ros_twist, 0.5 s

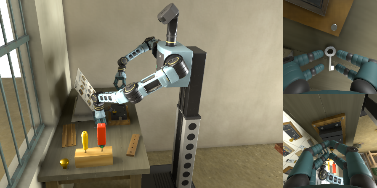R 362 -262 159, 16 55 -82, -96 28 0, 0, tips 18 -6 131, 19 7 131, -19 5 130, -19 -8 130. L 508 10 1, -1 0 -100, -32 95 0, 25, tips 19 21 109, 19 -21 109, -19 -21 109, -19 21 109. Base. Camera 440 1355 830, -14 -90 -40, -99 14 2

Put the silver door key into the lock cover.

right_twist: {linear: {x: 0.000, y: 0.000, z: 0.000}, angular: {x: 0.00, y: 0.00, z: 0.00}}
right_gripper: {position: 0.000}
right_thumb: {thumb_x: 0.000, thumb_y: 0.000, thumb_z: 0.000}
right_index: {index_x: 0.000, index_y: 0.000, index_z: 0.000}
right_middle: {middle_x: 0.000, middle_y: 0.000, middle_z: 0.000}
right_ring: {ring_x: 0.000, ring_y: 0.000, ring_z: 0.000}
left_twist: {linear: {x: -0.001, y: 0.001, z: -0.006}, angular: {x: 0.00, y: 0.00, z: 0.00}}
left_gripper: {position: 0.018}
left_thumb: {thumb_x: 0.000, thumb_y: -0.010, thumb_z: 0.000}
left_index: {index_x: 0.000, index_y: 0.010, index_z: -0.001}
left_middle: {middle_x: 0.000, middle_y: 0.010, middle_z: -0.001}
left_ring: {ring_x: 0.000, ring_y: -0.010, ring_z: -0.001}
cmd_vel: {linear: {x: 0.000, y: 0.000}, angular: {z: 0.000}}
